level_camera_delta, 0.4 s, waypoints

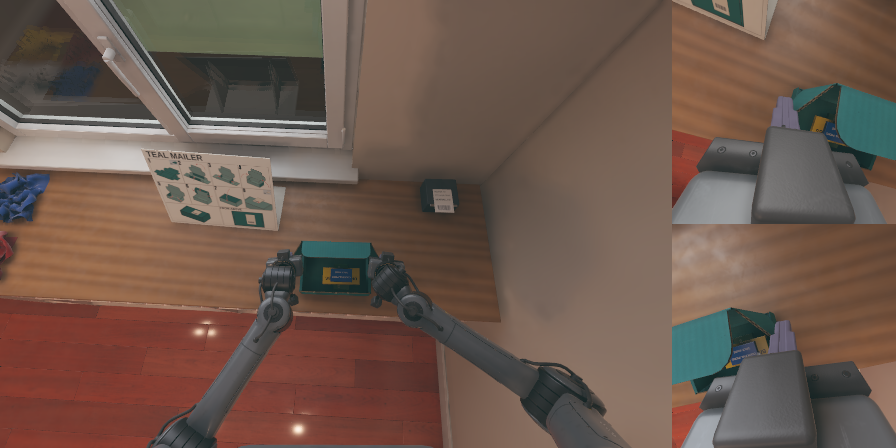R 146 845 209, 8 87 49, 99 -1 -15, 0. L -147 845 217, -5 87 50, 100 0 10, 0. Base. Head 0 69. Camera 1745, 0 93 36, 100 0 0

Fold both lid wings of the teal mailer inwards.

R468500495500500500501 L531500494500500500501 B500500500 E501500
